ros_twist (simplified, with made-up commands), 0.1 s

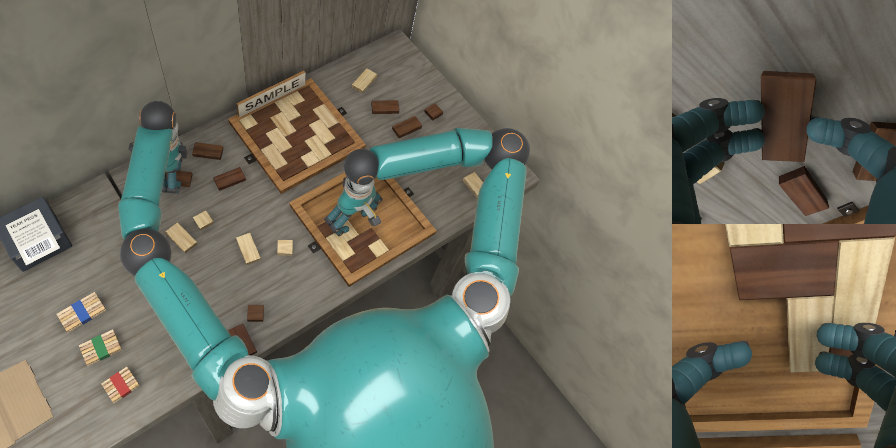R 434 -125 36, 0 0 -100, -22 98 0, 44, tips 0 -31 130, 12 30 131, -12 30 131. L 687 228 39, 1 0 -100, 89 -46 0, 29, tips 0 25 129, 12 -21 130, -12 -21 130. Base. Camera -216 254 1423, 42 -22 -88, -37 -93 5

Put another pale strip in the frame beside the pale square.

right_twist: {linear: {x: 0.000, y: -0.198, z: 0.016}, angular: {x: 0.00, y: 0.00, z: 0.00}}
right_gripper: {position: 0.044}
right_thumb: {thumb_x: 0.000, thumb_y: 0.000, thumb_z: 0.000}
right_index: {index_x: 0.000, index_y: 0.000, index_z: 0.000}
right_middle: {middle_x: 0.000, middle_y: 0.000, middle_z: 0.000}
left_twist: {linear: {x: -0.101, y: -0.150, z: 0.029}, angular: {x: 0.00, y: -0.01, z: 0.38}}
left_gripper: {position: 0.014}
left_thumb: {thumb_x: 0.000, thumb_y: 0.000, thumb_z: 0.000}
left_index: {index_x: 0.000, index_y: 0.014, index_z: -0.001}
left_middle: {middle_x: 0.000, middle_y: 0.000, middle_z: 0.000}
cmd_vel: {linear: {x: 0.000, y: 0.000}, angular: {z: 0.00}}
